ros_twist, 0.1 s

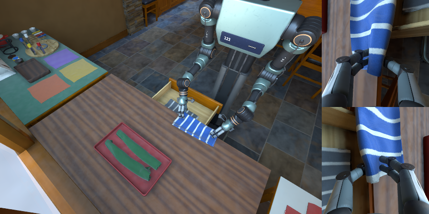R 411 -117 792, 49 42 -76, 84 0 54, 15, tips 0 -16 144, 12 16 146, -12 16 146. L 411 115 791, 49 -40 -77, -84 0 -54, 15, tips 0 16 144, 12 -16 146, -12 -16 146. Base. Camera 1022 160 1724, -49 -38 -78, -62 79 0

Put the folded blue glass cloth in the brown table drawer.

right_twist: {linear: {x: -0.005, y: 0.000, z: 0.002}, angular: {x: 0.00, y: -0.05, z: 0.00}}
right_gripper: {position: 0.014}
right_thumb: {thumb_x: 0.000, thumb_y: 0.000, thumb_z: 0.000}
right_index: {index_x: 0.000, index_y: 0.000, index_z: 0.000}
right_middle: {middle_x: 0.000, middle_y: 0.000, middle_z: 0.000}
left_twist: {linear: {x: -0.006, y: 0.000, z: 0.008}, angular: {x: 0.00, y: 0.00, z: 0.00}}
left_gripper: {position: 0.014}
left_thumb: {thumb_x: 0.000, thumb_y: 0.000, thumb_z: 0.000}
left_index: {index_x: 0.000, index_y: 0.000, index_z: 0.000}
left_middle: {middle_x: 0.000, middle_y: 0.000, middle_z: 0.000}
cmd_vel: {linear: {x: 0.000, y: 0.000}, angular: {z: 0.00}}
